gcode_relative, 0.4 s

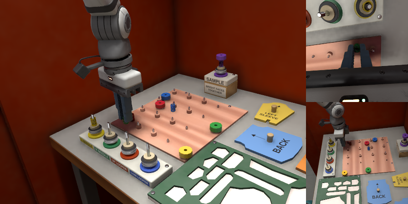R 563 -9 39, 0 0 -100, 57 82 0, 12. Base. Camera 7 -243 368, 86 25 -45, 23 -97 -9

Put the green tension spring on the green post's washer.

G91 G1 X-47.3 Y4.4 Z54.5 A0.0 B0.2 C2.0 S8.4
